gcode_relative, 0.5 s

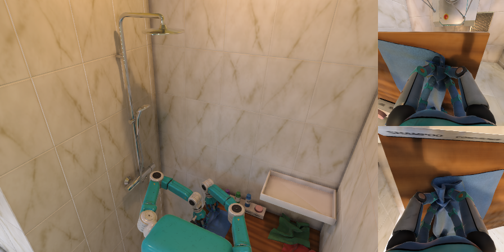R 494 56 23, 0 -21 -98, -70 -69 15, 15, tips 0 -11 123, 15 0 124, 0 17 120, -11 0 124. L 347 66 22, 1 -27 -96, -70 69 -20, 18, tips 0 12 124, 13 0 124, 0 -20 122, -11 0 124. Base. Camera -615 -357 1357, 77 42 -49, 47 -88 0

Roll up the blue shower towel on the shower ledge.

T1 G91 G1 X-1.0 Y-7.9 Z17.9 A13.4 B0.1 C-0.1 S0.0
T2 G91 G1 X-0.8 Y-4.3 Z12.7 A12.2 B0.0 C0.1 S2.3
